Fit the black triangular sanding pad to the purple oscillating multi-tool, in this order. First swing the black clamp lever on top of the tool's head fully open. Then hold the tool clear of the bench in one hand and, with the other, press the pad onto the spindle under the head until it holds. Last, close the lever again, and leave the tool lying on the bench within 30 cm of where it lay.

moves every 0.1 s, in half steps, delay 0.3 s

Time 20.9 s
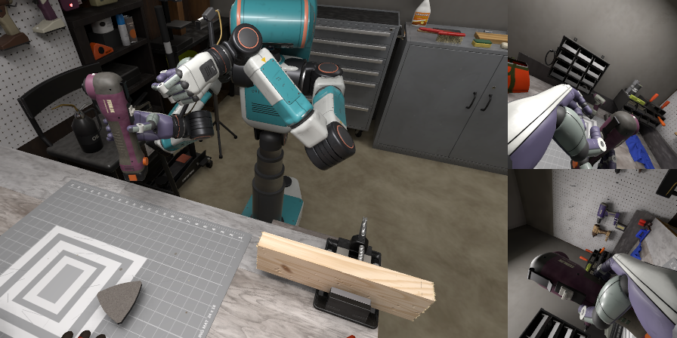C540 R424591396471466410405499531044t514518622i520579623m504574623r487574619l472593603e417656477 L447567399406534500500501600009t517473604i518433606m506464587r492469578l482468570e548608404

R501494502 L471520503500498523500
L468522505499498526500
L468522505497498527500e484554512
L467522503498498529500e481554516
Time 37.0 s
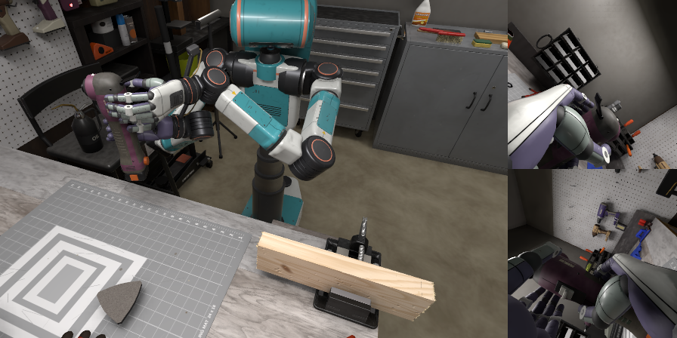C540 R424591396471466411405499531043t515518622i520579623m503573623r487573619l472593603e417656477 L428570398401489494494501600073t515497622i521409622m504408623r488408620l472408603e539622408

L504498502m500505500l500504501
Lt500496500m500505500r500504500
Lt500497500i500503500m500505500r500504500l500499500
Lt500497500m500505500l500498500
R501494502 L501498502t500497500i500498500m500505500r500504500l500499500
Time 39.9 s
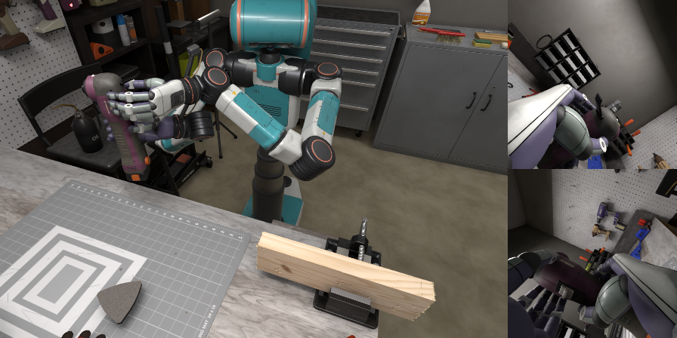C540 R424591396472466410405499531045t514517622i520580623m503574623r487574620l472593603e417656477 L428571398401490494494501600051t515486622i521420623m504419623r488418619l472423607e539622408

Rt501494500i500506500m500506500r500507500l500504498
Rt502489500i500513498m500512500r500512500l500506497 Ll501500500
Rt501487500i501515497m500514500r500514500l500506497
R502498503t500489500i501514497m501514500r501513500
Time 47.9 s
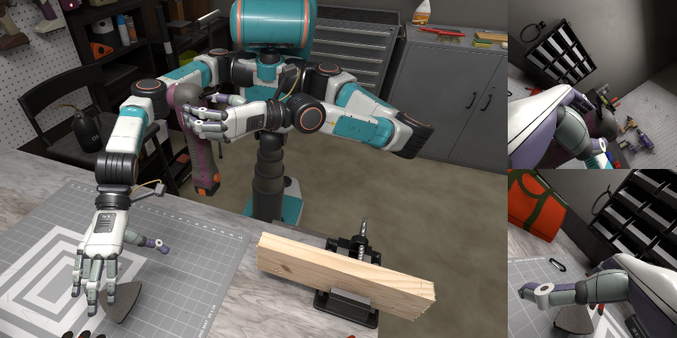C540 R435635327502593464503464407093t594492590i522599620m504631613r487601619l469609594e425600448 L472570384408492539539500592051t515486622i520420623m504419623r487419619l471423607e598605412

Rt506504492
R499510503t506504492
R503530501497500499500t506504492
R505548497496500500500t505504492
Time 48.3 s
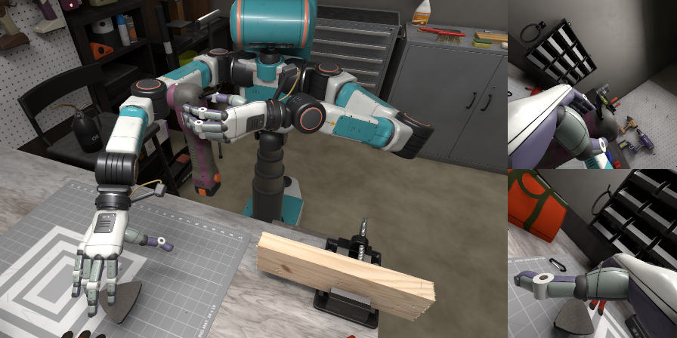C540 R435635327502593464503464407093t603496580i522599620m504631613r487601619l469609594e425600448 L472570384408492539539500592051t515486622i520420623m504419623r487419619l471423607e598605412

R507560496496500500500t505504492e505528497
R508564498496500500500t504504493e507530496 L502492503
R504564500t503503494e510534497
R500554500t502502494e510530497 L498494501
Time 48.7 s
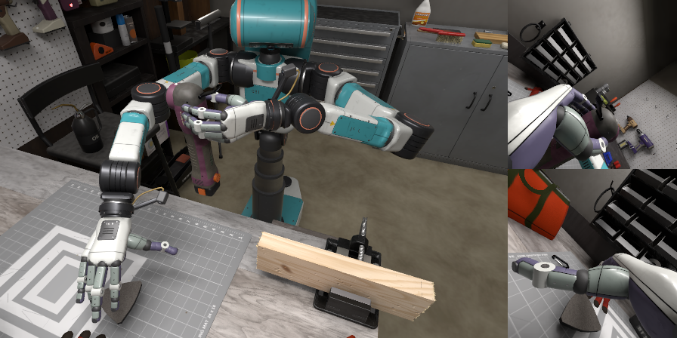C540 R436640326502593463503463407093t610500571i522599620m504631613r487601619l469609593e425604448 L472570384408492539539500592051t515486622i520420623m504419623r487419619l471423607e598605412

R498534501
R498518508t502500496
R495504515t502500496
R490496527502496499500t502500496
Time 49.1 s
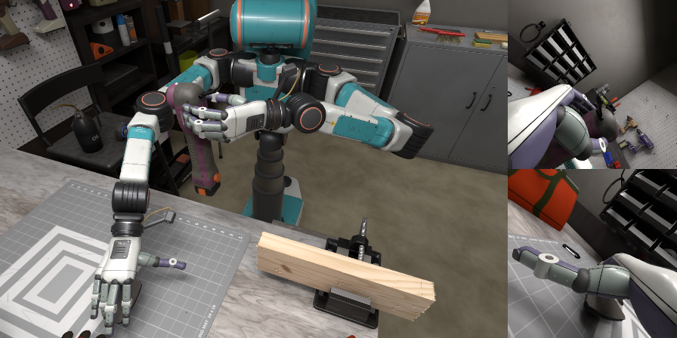C540 R437654325502592462504462408093t615505563i522599620m504631613r487601619l468609593e428610447 L472570384408492539539500592051t514486622i520420623m504419623r487418619l471423607e598605412

R486492536504492500500t502500496r500499501
R484492540510488501500t501501496
R485492541513488502500t502502495r500499501
R485490541514488501500t502502495
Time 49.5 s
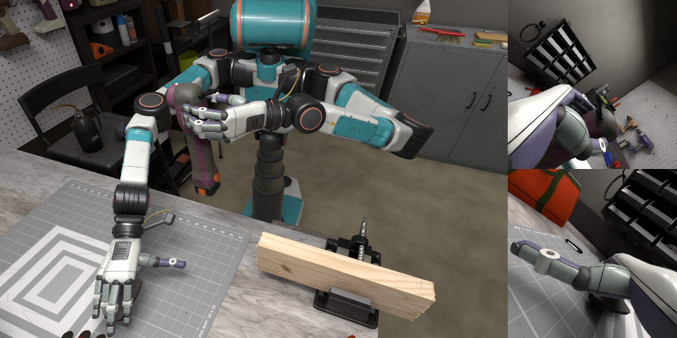C540 R436658327502592462504462408093t617505557i522600620m504631613r487601619l468609593e423611449 L472570384408492539539500592051t514486622i520420623m504419623r487418619l471423607e598605412

R482490541514488501500t501502496
R482490541515488503500t502503493r500500499
R484488540518486503500t502503493r500502498
R484488540518486503500t501503495r500501499
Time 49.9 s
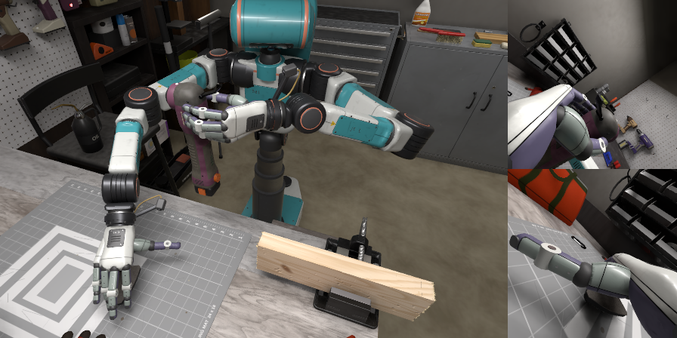C540 R432657337504595470513470405093t620507551i522599620m504631613r487600620l468609593e415609454 L472570384408492539539500592051t514486622i520420623m504419623r487418619l471423607e598605412

R483488538516488504500t501504493
R483488538519488505500t501503494
R484486540519488505500e496478500
R487488533516490504500
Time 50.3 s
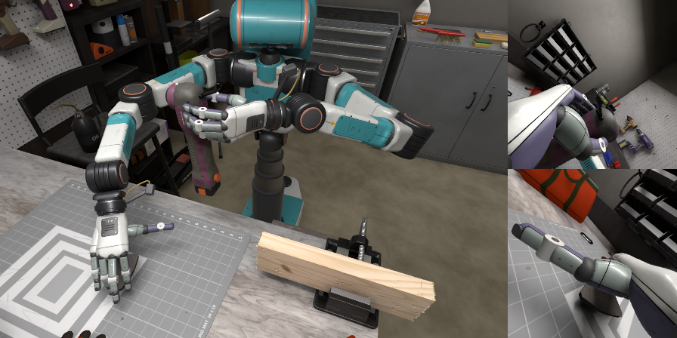C540 R428655346504598483523483404089t622511543i522600620m504631613r487601619l468609593e411607458 L472570384408492539539500592051t514486622i520420623m504419623r487418619l471423607e598605412

R491492521512492505500
R498490508508496502500 Lt505463486l501501500
R503478498
R505462493
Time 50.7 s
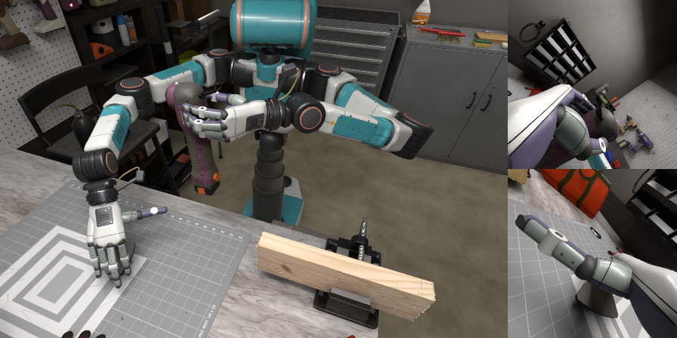C540 R424653354501600497532496405087t623514537i522600620m504631613r487601619l468609593e410604459 L472570384408492539539500592051t514486622i520420623m504419623r487418619l471423607e598605412

R504448491
R503446494
R503454498 L498494504
R501470502
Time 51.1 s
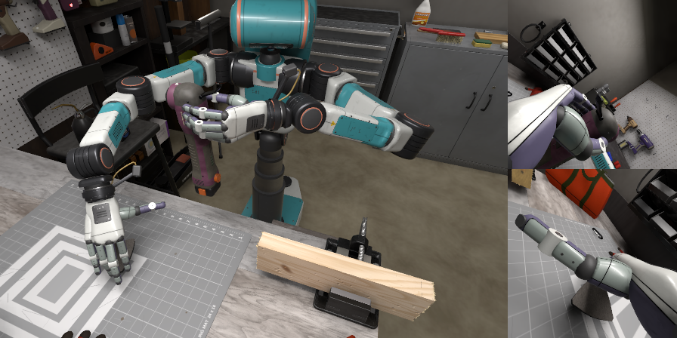C540 R424650355501600500534500406087t623514537i522600620m504631613r487601619l468609593e412601457 L472570384408492539539500592051t514486622i520420623m504419623r487418619l472422607e598605412

hold
L502494503
hold
Rt499499503i500503499m500495503r500501501l501498501
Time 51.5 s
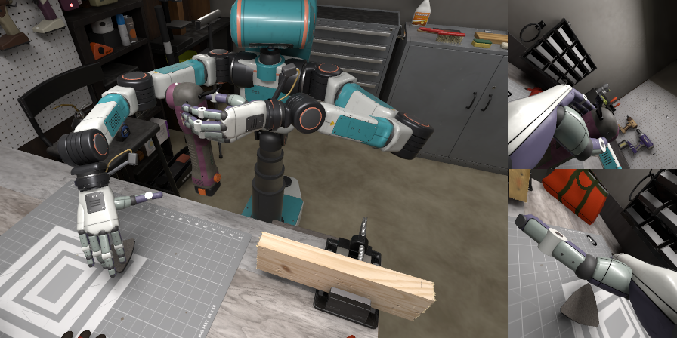C540 R424639353501600500534500406087t623514537i522600620m504631613r487601619l468609593e414597456 L472570384408492539539500592051t514486622i520420623m504419623r487418619l472422607e598605412

Rt488486533i500504498m500482508l503495504
Rt467477558m500482508l502496503
Rt439477567m500484506r500501500
Rt415488552m500489503r500502500l501497502
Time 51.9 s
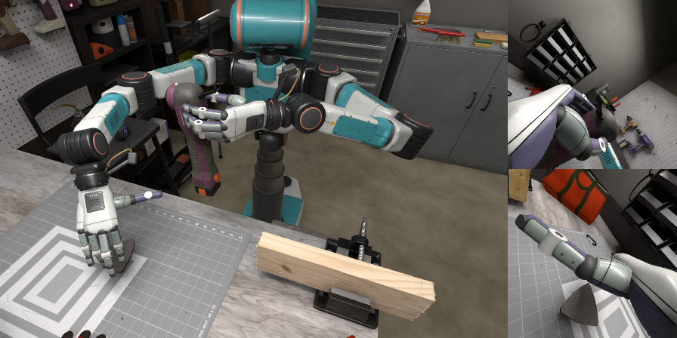C540 R424639353501600500534500406086t623514538i522600620m504630614r487601619l469608594e414597456 L472570384408492539539500592051t514486622i520420623m504419623r487418619l472422607e598605412

Rt426499527m500493501
Rt454504509r500502500 L502492503
R501496502
R498498501t494501500l501499501 L498494501
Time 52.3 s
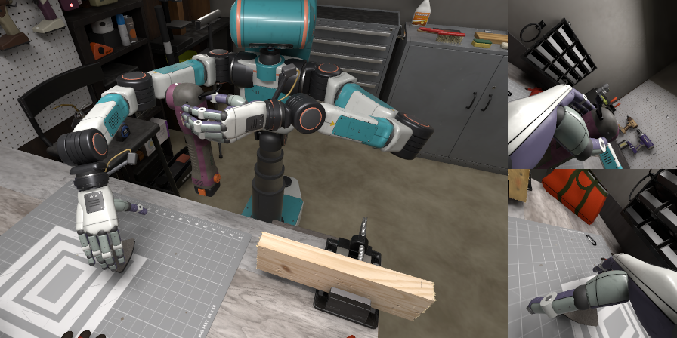C540 R424639353501600500534500406093t577488605i522604619m504610622r487603620l470604597e414597456 L472570384408492539539500592051t514486622i520420623m504419623r487418619l472422607e598605412

Rt498499499i500499500m500499500l501499501
Rt500505500i500496501m500488501r500506497l497508495
Rm500484502l497507495
Ri500496501m499487502r500504498l498506496
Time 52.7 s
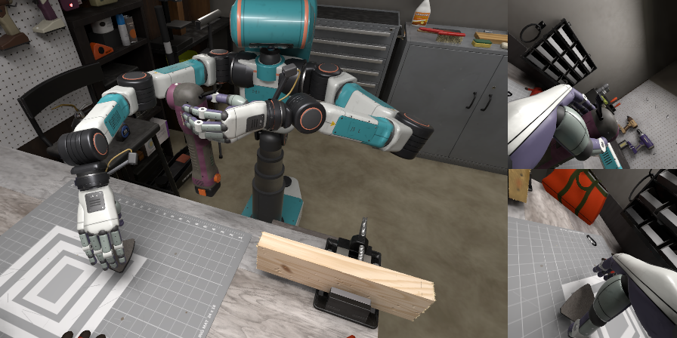C540 R425639353501600500534500406093t517490622i522604619m504605623r487605620l471601598e414597456 L472570384408492539539500592051t514486622i520420623m504419623r487418619l472422607e598605412

Ri500497501m499484499r500497501 L502494503
Ri499497501m500484499r500495501l500501499
Rm501485498r500496501
Ri500501500m501485497r500496501
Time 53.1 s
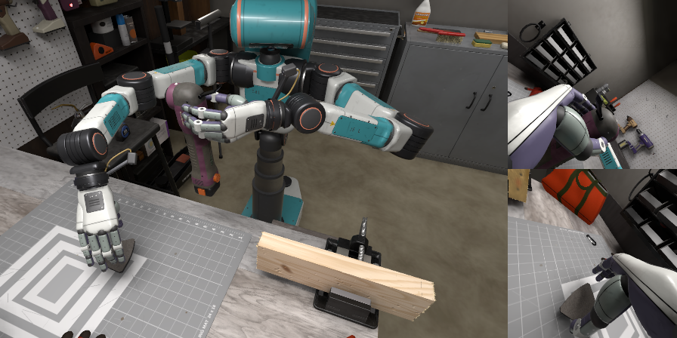C540 R424639353501600500533500406085t516495622i522600620m504591625r487611617l469608594e414597456 L472570384408492539539500592051t514486622i520420623m504419623r487418619l472422607e598605412

Rm501485496r500495501
Ri500502500m500486495r500495501
Rm500486494
Rm500487493 Lm500516496r501507500l499501500
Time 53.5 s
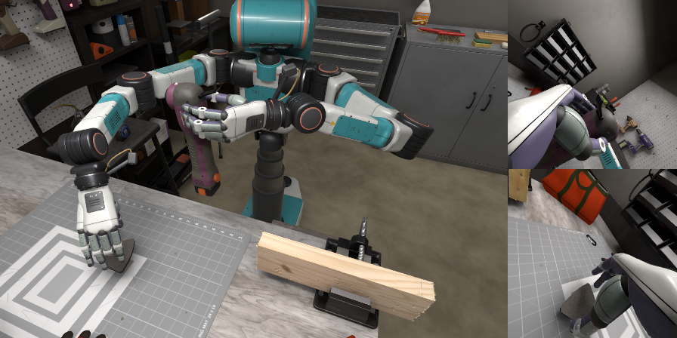C540 R424639353501600500533500406075t516495622i521597621m504574623r487606618l469609593e414597456 L472570384408492539539500592051t514486622i520420623m504419623r487418619l472422607e598605412

Rm501487492
Rm501491494l500499501
R499502503498494501500m500492495
R498512504498484501500m500493496l500500501
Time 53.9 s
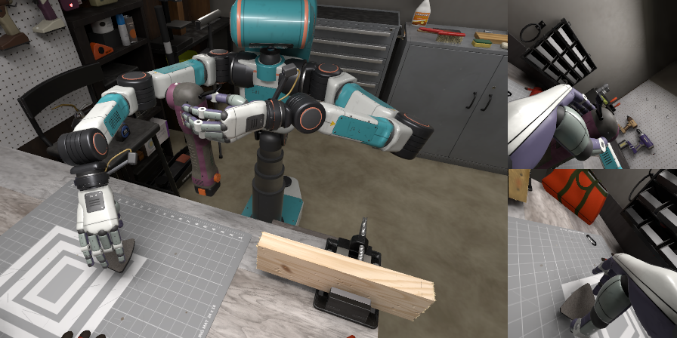C540 R424639353501600500533500406066t516495622i521599620m504553615r487601620l469609593e414597456 L472570384408492539539500592051t514486622i520420623m503419623r487418619l471422607e598605412

R495532503500482500500m500493496l500501499
R498556501500486500500m500495497
R500554500500490500500m500497498
R501540502e506516494
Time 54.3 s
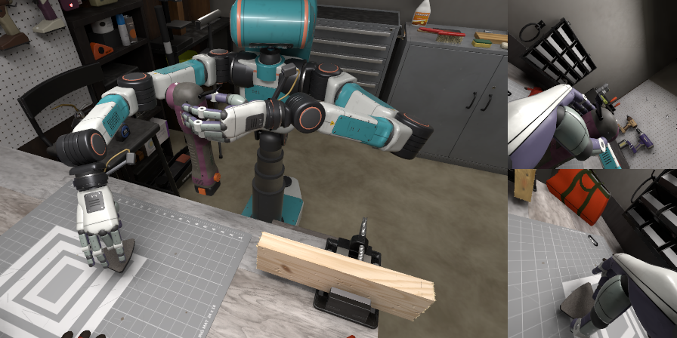C540 R424640353500600500537500407061t516495622i521599620m505542609r487601620l469608594e414599456 L472570384408492539539500592051t514486622i520420623m503419623r487418620l471422607e598605412

R501522502
hold
Rm501501500
R499500505m501502501
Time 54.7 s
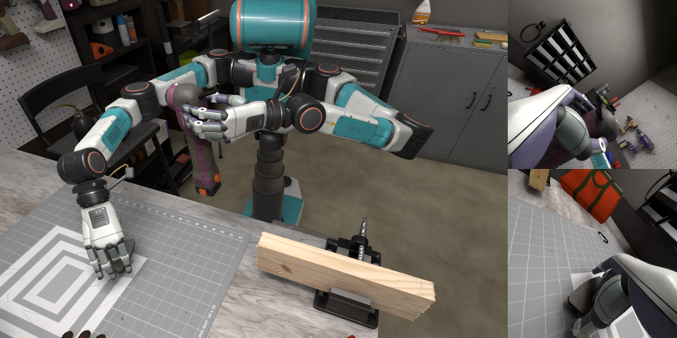C540 R423652353500600500546500411058t516495622i521599620m505536605r487601620l468609593e416605454 L472570384408492539539500592051t514486622i520419623m503419623r487418620l471423607e598605412

Rm501503502
R499498503m500503503
Rm499503504
Rm499503504
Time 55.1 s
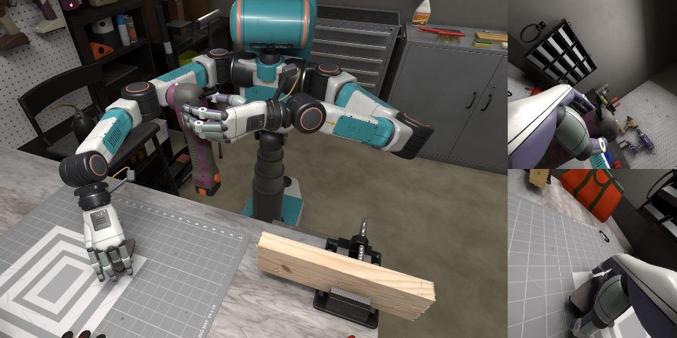C540 R423653353500600500546500411057t516495622i521599620m506535604r487601620l468609593e415605454 L472570384408492539539500592051t514486622i520419623m503419623r487418620l471423607e598605412

Rm499502504
Ri500499501r500499500
Rt501510500i500490502r500493501
Rt501516503i501488503r499488502 Lt505463486m502516496r501506500l501501500
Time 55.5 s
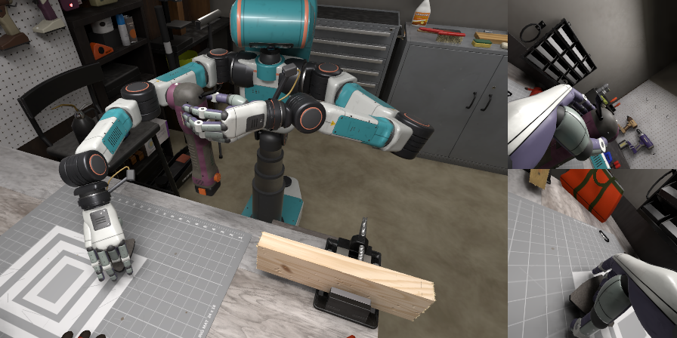C540 R423653353500600500546500411058t516495622i521599620m506536604r487601620l468609593e415605454 L472570384408492539539500592051t514486622i520419623m503419623r487418620l471423607e598605412

Rt502525503i503493502m499503504r496488502
Rt502525501i502495501m500504503r497488501
Rt501525500i501493501m500504503r498488500
Rt499525499i500492501m501504502r500488500
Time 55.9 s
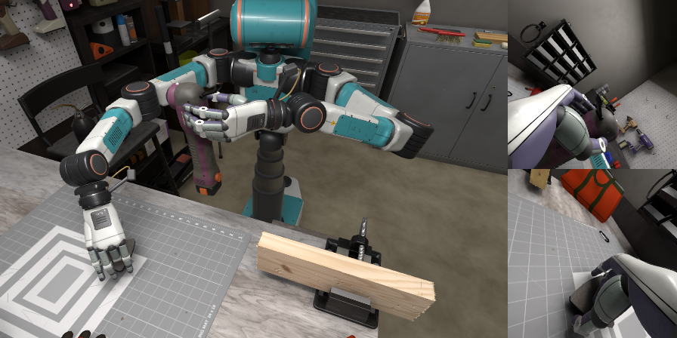C540 R423653353500600500546500411045t517503623i521591622m505536605r487594621l468609593e416605454 L473570384408492539539500592051t514486622i520419623m503419623r487418620l471423607e598605412

Rt496526498i500492501m500502501
Rt493526497i499492500m501500500
Rt493526497i499491500m500498499
Ri499493500m500496498
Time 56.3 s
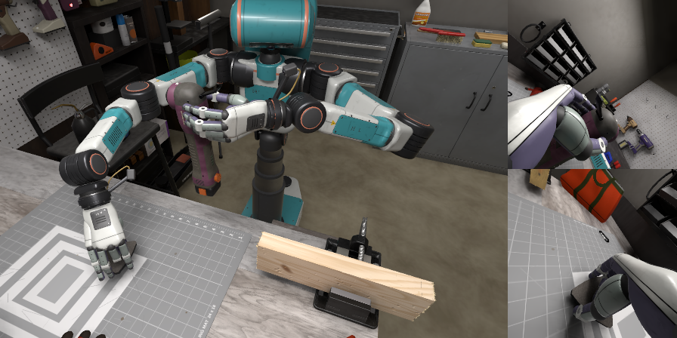C540 R423652353500600500546500411032t520513626i523583624m505538606r481590621l468609593e415605454 L473570384408492539539500592051t514485622i520420623m503419623r488418620l471422607e598605412

Rm500498498r503487501
hold
hold
R496484505
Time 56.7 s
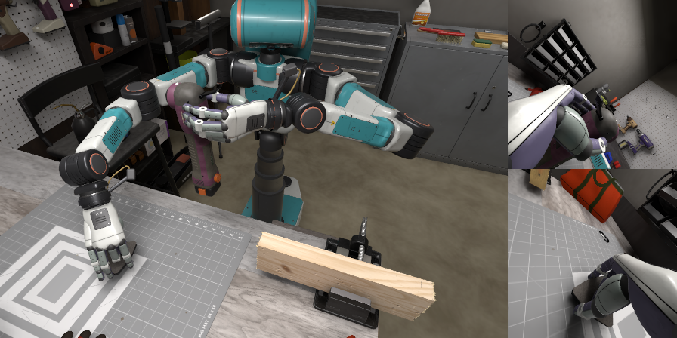C540 R423652353500600500545500411029t519515627i524581624m506536605r480591621l468609593e415605454 L472570384408492539539500592051t514485622i520420623m503419623r488418620l471422607e598605412

R493454511
R493422520501502497500
R494402529502504492500
R496402533503510482500
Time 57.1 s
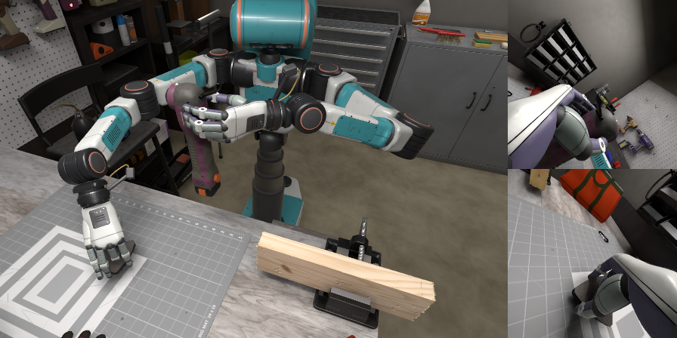C540 R423650354500600500545500411028t518516627i524581624m506536604r479592621l467609593e415604455 L472570384408492539539500592051t514485622i520420623m503419623r488418620l471422607e598605412

R500412535506518471500t494518497m500501501e471462531
R502420538510522462500t493523497
R504442530510518469500t492527496
R502476515504508486500t491527496
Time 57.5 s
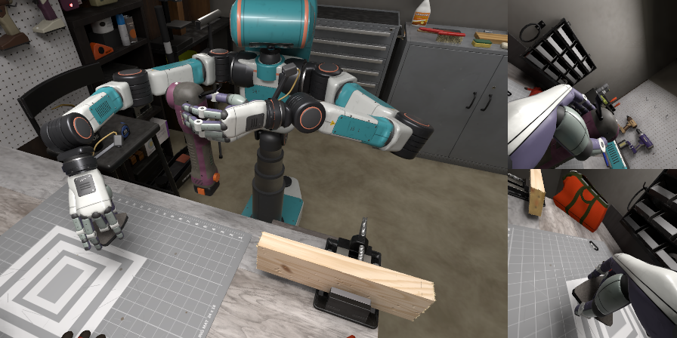C540 R422631360510599502540498408027t518516627i524581624m506536604r479592621l467609593e410597459 L472570384408492539539500592051t514485622i520420623m503419623r488418620l471422607e598605412

R502496503501502497500t491527495
R499500503i499495500r503486501 L499494503
Rr504485501
R501496502t495526496i499496500r504483501 L502498503500500500500
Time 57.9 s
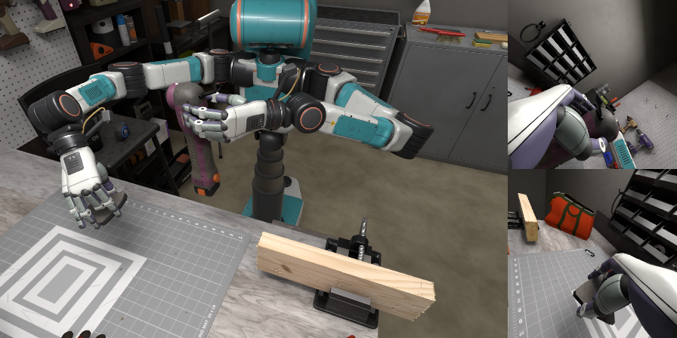C540 R423621365528596505529496404027t512516627i524580624m506537604r479594621l467609593e406593464 L472570384408492539539500592051t514485622i520420623m503419623r488418620l471422607e598605412

Ri499497500
Rr504482501
Rt496526496r503484501
hold
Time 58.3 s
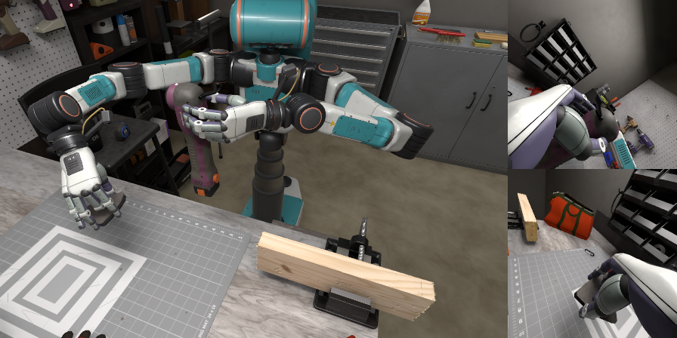C540 R423621364528596505529496404027t509517627i524580624m506537604r478595621l467610593e406593464 L472570384408492539539499592051t514485622i520420623m503419623r488418620l471422607e598605412

hold
Rt496524496i499497500r504482502
hold
R502486511502506492500t495523496r503483502
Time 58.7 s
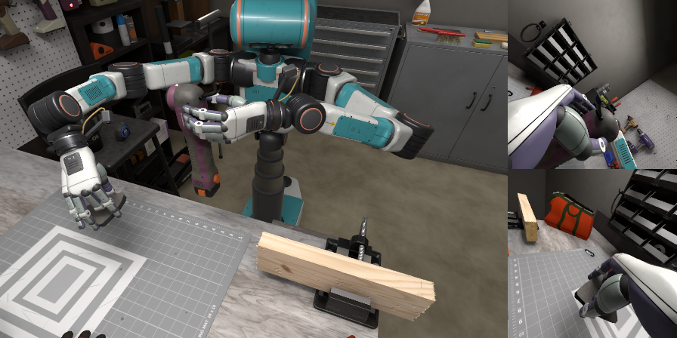C540 R423621364528596505529496404026t509518627i523581624m506537604r477596620l467610593e406593464 L472570384408492539539499592051t514485622i520420623m503419623r488418620l471422607e598605412

R503470521507514480500t495522496
R501454530511518471500t495521496i500497500r503482501
R503446533512522465500t496520497
R504446535511524463500i500498500 Lt506463485r500506500l499502501
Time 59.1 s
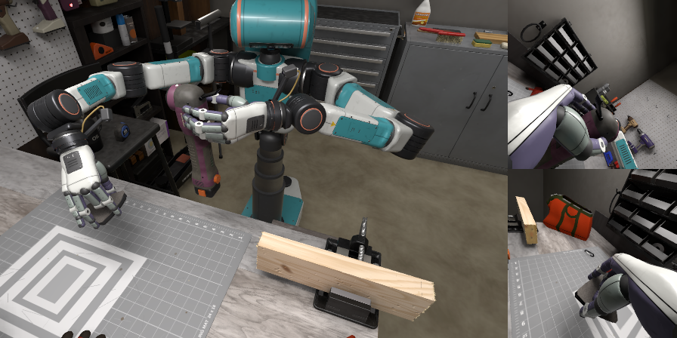C540 R423619366532594505526497403026t508518627i523581624m506537604r477596620l467610593e405592465 L472570384408492539539499592051t514485622i520420623m503419623r488418620l471422607e598605412

R502446536511524463500t496521497
R502446536513524462500t496521497i499498500
R505444536513524462500t496520497e473492541
R506446538511524463500t496519497r504483501e472490547
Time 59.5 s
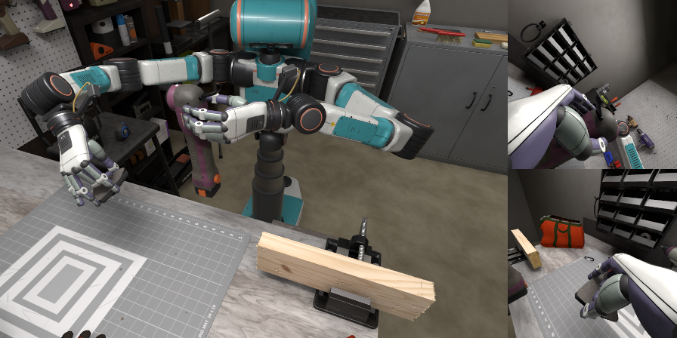C540 R424608373557582505508501400026t507518627i524581624m506537604r476594620l466610593e400592471 L472570384408492539539499592051t514485622i520419623m503418623r487418620l471422607e598605412

R506446538511524463500t496518497
R505448536513524462500t496517497
R505450536513524462500
R505448536513524462500
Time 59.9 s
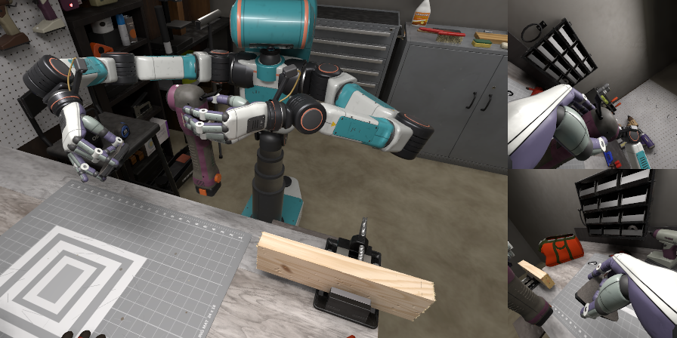C540 R426597379576565500493509401026t507518627i524581624m506537604r476594620l466610593e394591481 L473570384408492539539499592051t515485622i520419623m503418623r487418620l471423607e598605412

R506446538513524462500
R506448538511524463500 Lt505464486i500523497l501502500
R509448539511524463500
R510448538513522462500
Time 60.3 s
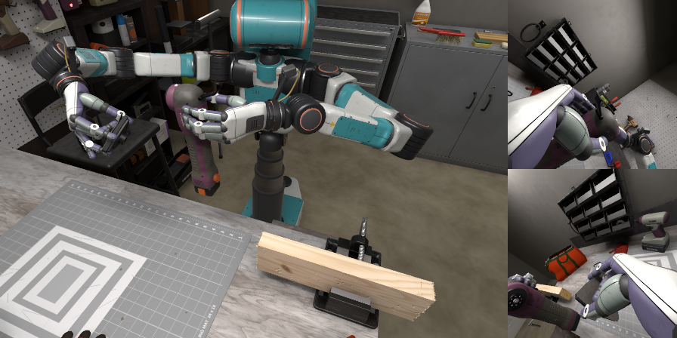C540 R428585386591541490479523405027t506517627i524581624m506537604r476593620l466610593e388591492 L472570384408492539539499592051t515485622i520419623m503418623r487418620l471423607e598605412

R510448538513522462500e491486552 Lt504464486l500501500
R523450531512522465500
R539452523511522468500
R547470505507514477500
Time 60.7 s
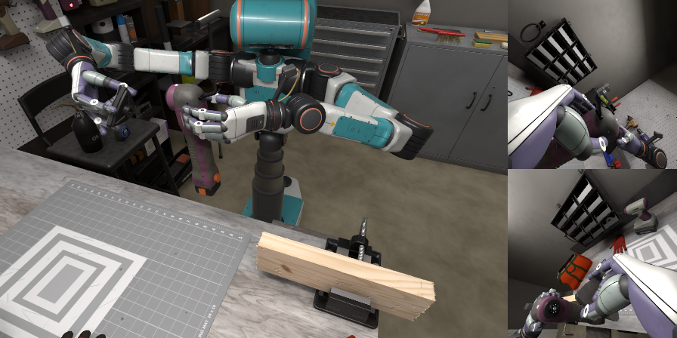C540 R429573394596516475471538412027t506517627i524581624m506537604r476593620l466610593e385590503 L472570384408492539539500592051t515485622i520419623m503418623r487418620l471423607e598605412

R544488493
R529498490
hold
R502496503
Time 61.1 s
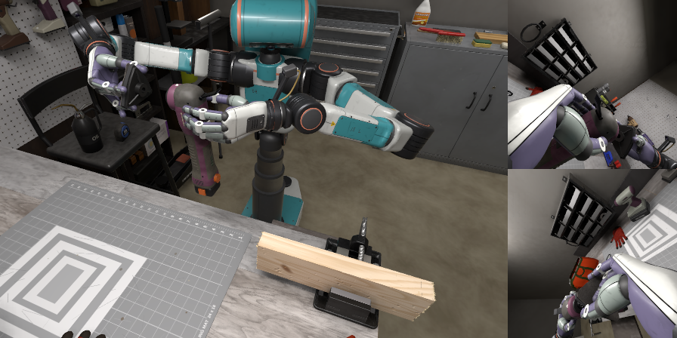C540 R438563397592496461469552421027t506517627i524581624m506537604r476593620l466610593e384586510 L472570384408492539539499592051t514485622i520419623m503418623r487418620l471423607e598605412

hold
R502498503
R509502499499500494500
R518504494497502488500
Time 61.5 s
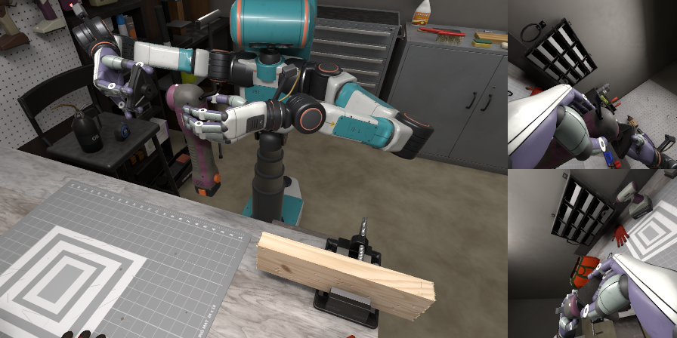C540 R440563396592496461469552421027t506517627i524581624m506537604r476593620l466610593e385585508 L472570384408492539539499592051t514485622i520419623m503418623r487418620l471423607e598605412

R524506490496502481500
R531508489497500479500
R529504490498500485500
R524498493
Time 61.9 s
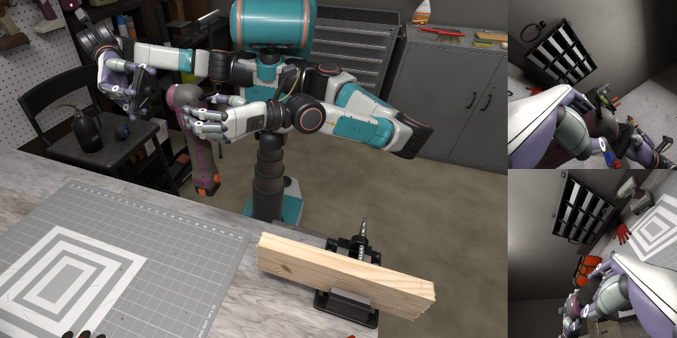C540 R442563395591489461472553420027t506517627i524581624m506537604r476593620l466610593e385586507 L472570384408492539539499592051t514485622i520419623m503418623r487418620l471423607e598605412

R520496498
R517496497
R514498496
R514498496
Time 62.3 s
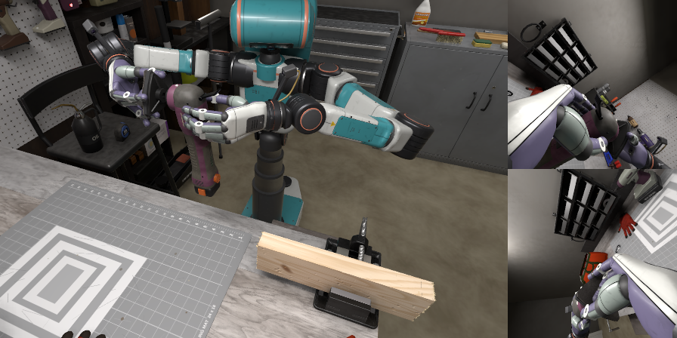C540 R448564392590481461477554419027t506517627i524581624m506537604r476593620l466610593e385587505 L472570384408492539539499592051t514485622i520419623m503418623r487418620l471423607e598605412

R515498498
R518496499
R520496498
R522496499
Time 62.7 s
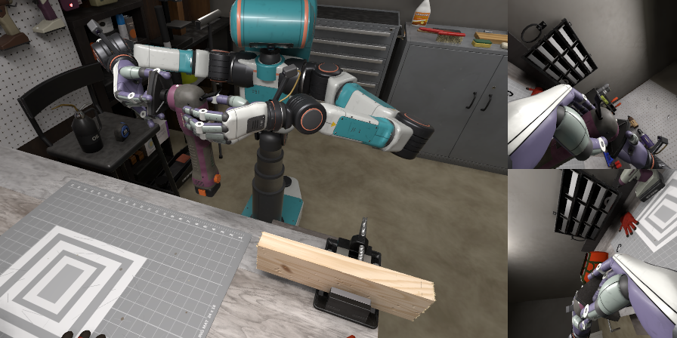C540 R450564391590481461476555420027t506517627i524581624m506537604r476593620l466610593e386586503 L473570384408492539539499592051t514485622i520419623m503418623r487418620l471423607e598605412

R523498496
R525498495t498514498m499500501e507482492
R524498498t498516498m499501503e506488490 Lt504464488i500522498m501514498r501505499l502501500
Rt499519498i498496500r503488501e504494491
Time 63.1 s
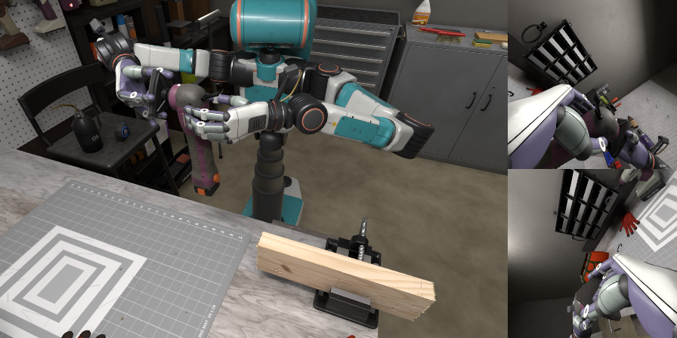C540 R452564390590481460476554420027t506517627i525581624m506536603r476591620l466609593e386585502 L473570384408492538539499592051t514485622i520419623m503418623r487418620l471423607e599605412

Rt501525498m499505506
Rm500507507r502493501
Rt502525497m500508508
R514498501 L486494513
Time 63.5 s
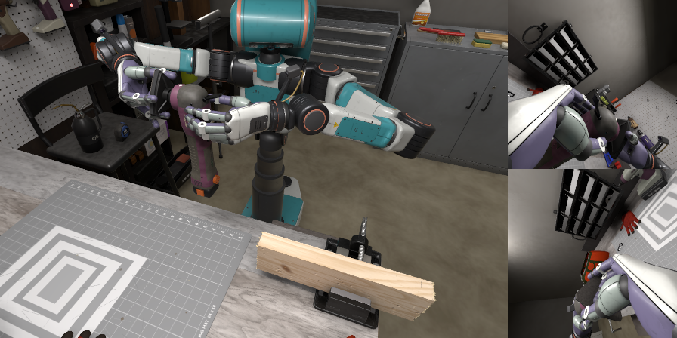C540 R453564390590481460476554420026t505517626i525581624m505533601r477589621l466609593e387584501 L474570383408492538538500592051t514484622i520419623m503418623r487417620l471422607e599605413

hold
hold
R508500502
R500500504
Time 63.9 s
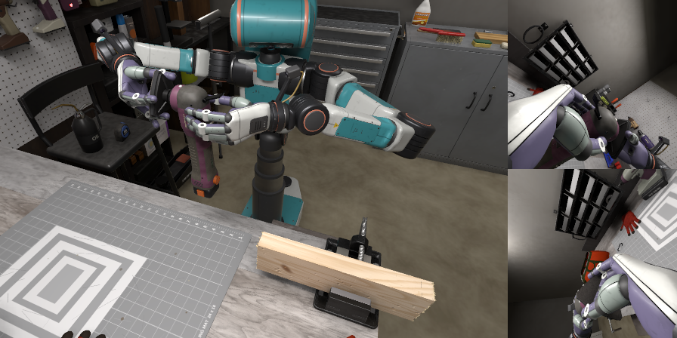C540 R453563390590481461476554420025t505519627i525583623m504534601r476592621l466609593e387584501 L474570383408492538538499592051t514484622i519418623m503417623r487417620l471422607e599605413

R495500507
R494500506
R498498504
hold
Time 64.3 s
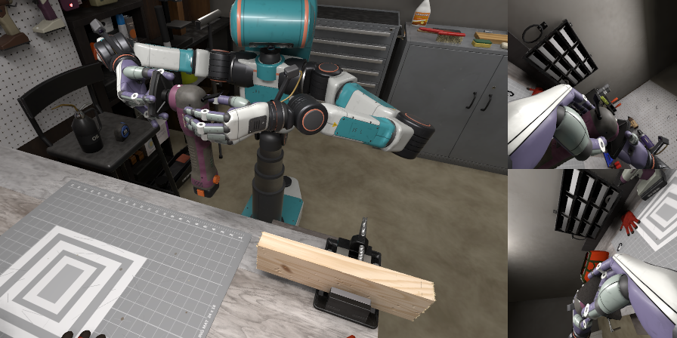C540 R452564390590481461476555420025t505519627i525583623m504535602r476593621l466609593e386585502 L473570383408492538539499592051t514484622i519418623m503417623r487417620l471422607e599605412

R501498502
hold
L500492507
R501498502
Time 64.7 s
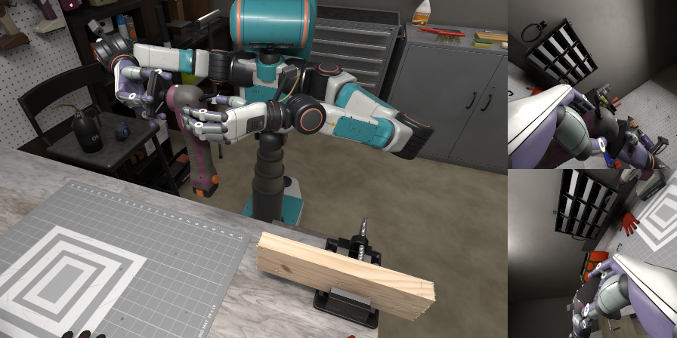C540 R451564391590481461477555419025t505519627i525583623m504535602r476593621l466609593e386585503 L472570384408492538539499592051t513484622i519418623m503417623r487417620l471422607e598605412

R500498500
hold
R501498502
R498498504
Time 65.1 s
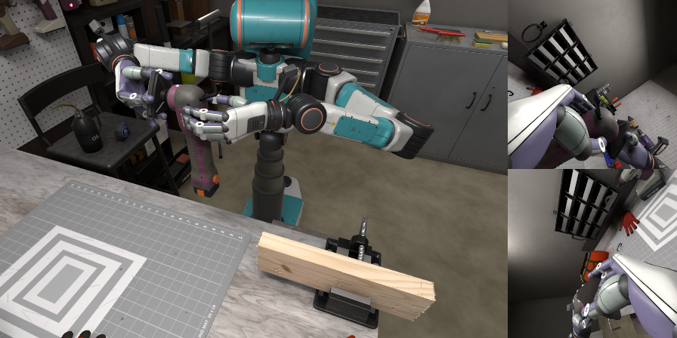C540 R451564391590481461477554419025t505519627i525583623m504535602r476593621l466609593e386585503 L473570384408492538539499592051t513484622i519418623m503417623r487417620l471422607e598605412

R491498505 L499494505
R494498506 L500494504
Rt501509499m501502503
Rt501507499m501502504
